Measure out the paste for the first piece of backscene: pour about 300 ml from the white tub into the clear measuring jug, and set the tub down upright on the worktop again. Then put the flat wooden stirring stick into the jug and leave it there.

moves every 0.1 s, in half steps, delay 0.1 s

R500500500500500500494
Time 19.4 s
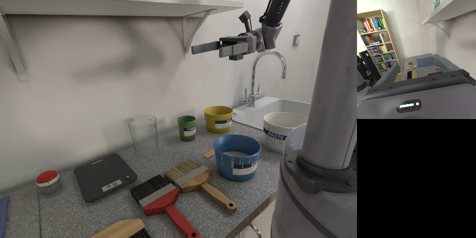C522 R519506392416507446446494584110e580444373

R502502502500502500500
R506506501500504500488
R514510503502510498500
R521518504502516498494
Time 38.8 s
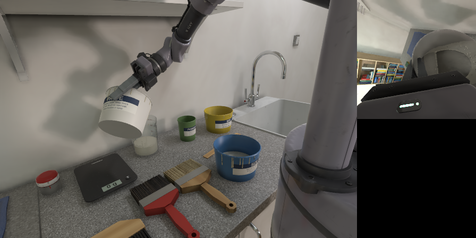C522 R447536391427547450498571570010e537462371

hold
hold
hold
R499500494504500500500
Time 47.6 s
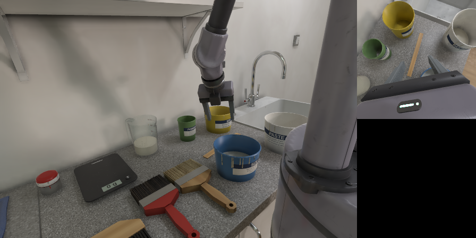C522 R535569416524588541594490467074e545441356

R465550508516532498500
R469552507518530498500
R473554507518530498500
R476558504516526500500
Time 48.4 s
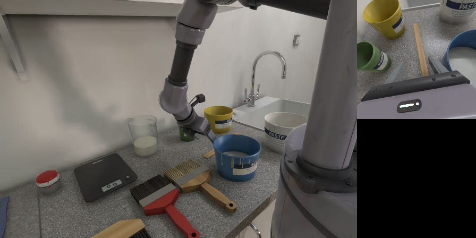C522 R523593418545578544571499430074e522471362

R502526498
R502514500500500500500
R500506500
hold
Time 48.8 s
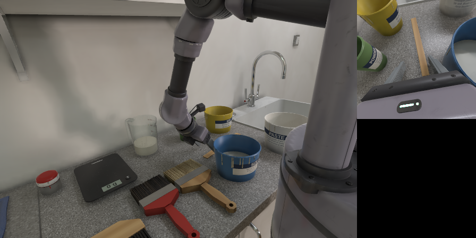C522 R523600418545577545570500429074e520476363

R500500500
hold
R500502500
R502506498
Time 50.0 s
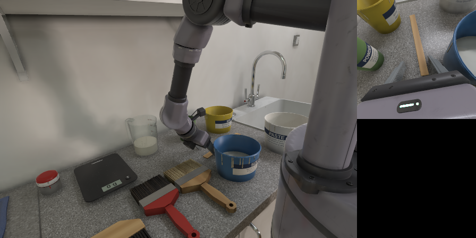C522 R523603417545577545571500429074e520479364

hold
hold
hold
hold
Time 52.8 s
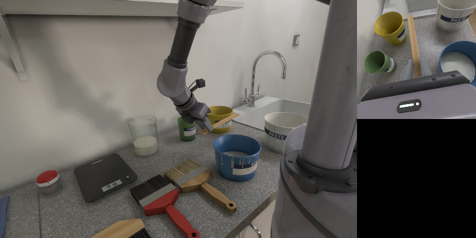C522 R523578417545577545571500429023e526459358

hold
R500494498500500502500
R499484494499500506500
R499472488497500514500
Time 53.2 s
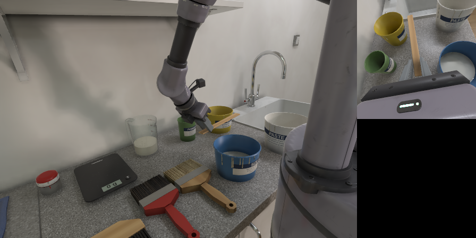C522 R523578417545577545571500429023e527458358

R500460482498500520500
R499446474499500524500
R497436468497500530500
R494432466498500534500
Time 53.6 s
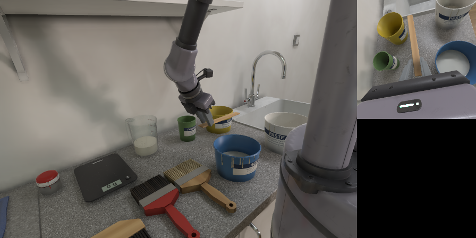C522 R523569413532584544570510430023e535446353

R493432467498498536500
R491434467498498538500
R487436469500500538500
R485438473502500538500
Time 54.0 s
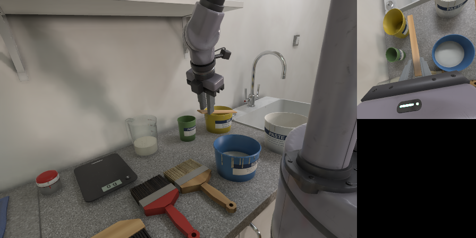C522 R521554405507590544566529430023e551429342

R483440476502498538500
R480442478502496538500
R476444478502496538500
R474446479502496538500
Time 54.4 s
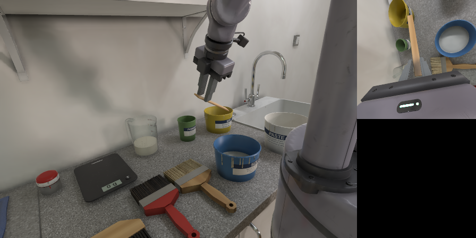C522 R517540400481587545555548432023e566421330

R472448483502496540500
R468452485502496540500
R467454487500496538500
R461456488498494538500
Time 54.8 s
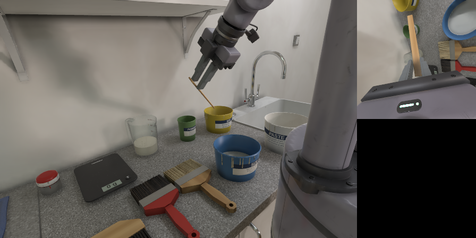C522 R511529395455577546541563434023e575418321

R457460490498494538500
R455466495496494539500
R454472499494492539500
R450478501492492539500
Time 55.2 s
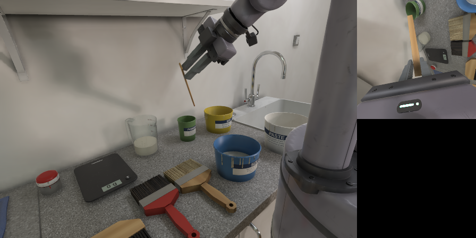C522 R502520393434562542524571434023e577418320

R446486506490494537500
R443494510488494537500
R443502514486492538500
R446510518485494534500
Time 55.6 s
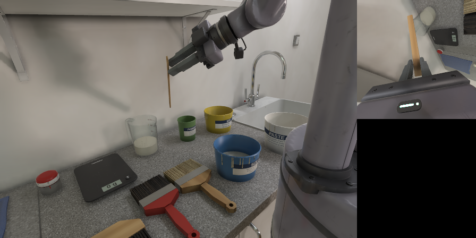C522 R491516394417544535507570429023e571420332

R450516517485496532500
R457518514487496528500
R467518513490496521500
R479514510493498513500
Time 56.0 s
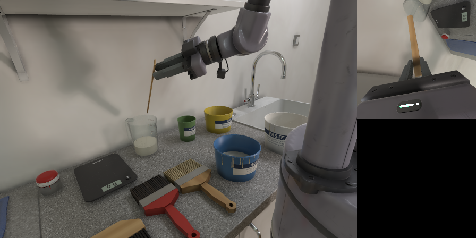C522 R480519397408527527495561421023e561429348

R486510505495500509500
R494506503
hold
hold
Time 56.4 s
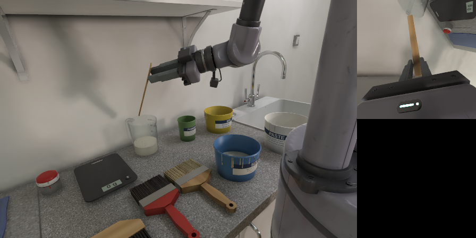C522 R476521399406521525491558419023e557433354

hold
R496502504498500498500
R491504511494500497500
R486512520489498493500
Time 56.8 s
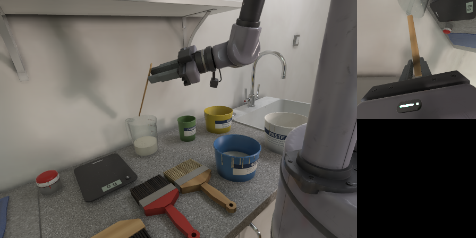C522 R476521399406522525491557418023e557433354

R481520528485498490500
R479534534483500490500
R482550536485502490500
R485564532491502493500
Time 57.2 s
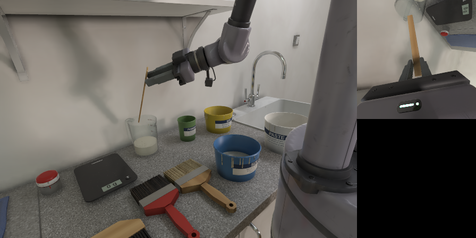C522 R472526405407530521496548413023e556436357

R486576524493502495500
R490580519
R492578515
R495568511500502498500
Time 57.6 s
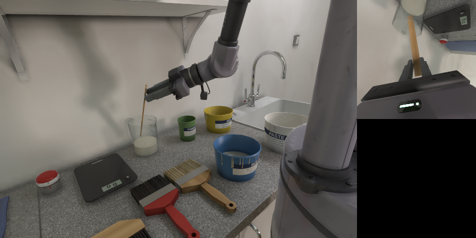C522 R469542411408535520497543410023e550447367

R497554508
R496538504
R498526502
R500514502
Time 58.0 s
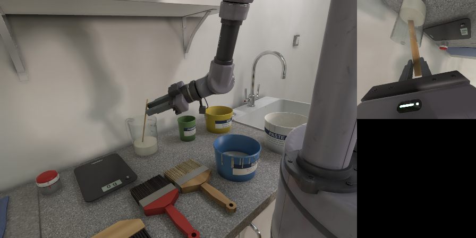C522 R468554413409535520497543410023e546456373

R500506502
hold
R498502500
R500502500
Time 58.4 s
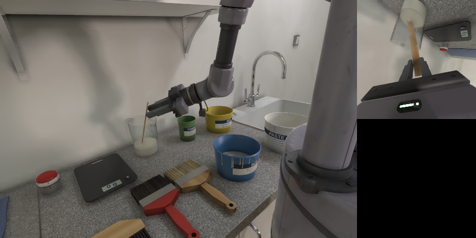C522 R468556413409535521497544410023e545458374

hold
R500502500498500500527
hold
hold
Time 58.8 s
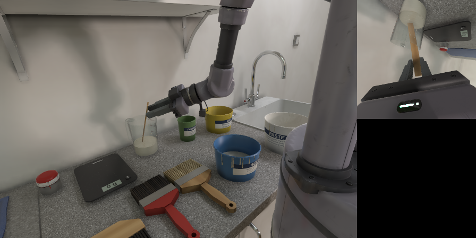C522 R468556413409535521496543410023e545458374

hold
hold
hold
R500500500500500500506
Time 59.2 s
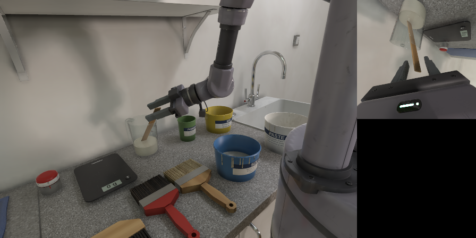C522 R468557413409535520496543410050e545458374

R506498499
R516496498500500500506
R534494496
R550492495500500500505
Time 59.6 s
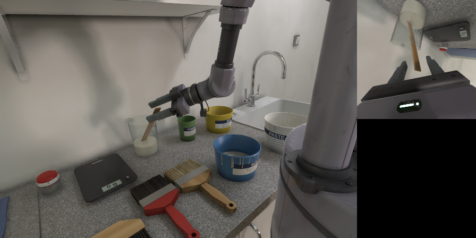C522 R469556413409535520496543410062e546457374

R560490494
R564488493500500500503
R559488492
R552490493
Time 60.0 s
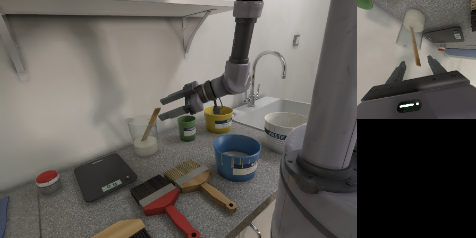C522 R482554411409535521496543410070e554454375

R538494494
R522496498
R510498499
hold
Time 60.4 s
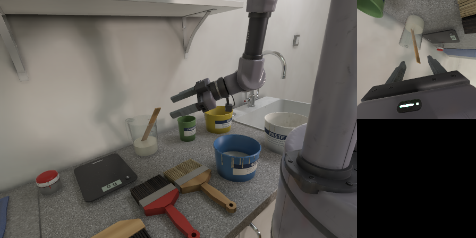C522 R491552410409535521496543410070e560451376

R500500500
hold
hold
hold
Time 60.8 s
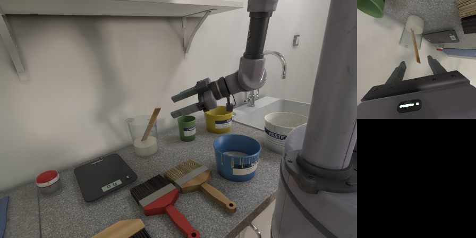C522 R491552410409535521496543410070e560451376

hold
hold
hold
hold
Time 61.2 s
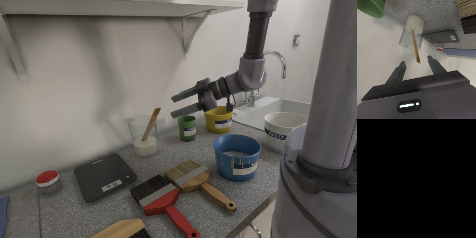C522 R491552410409535521496543410070e560451376

hold
hold
hold
hold
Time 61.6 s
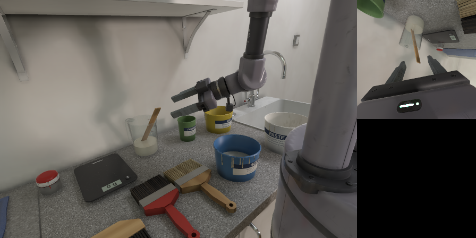C522 R491552410409535521496543410070e560451376

hold
hold
hold
hold
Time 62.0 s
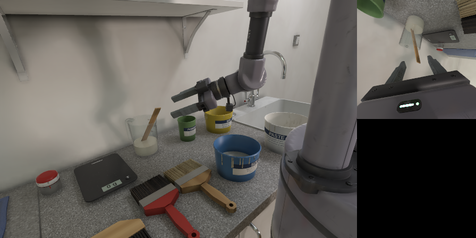C522 R491552410409535521496543410070e560451376

done
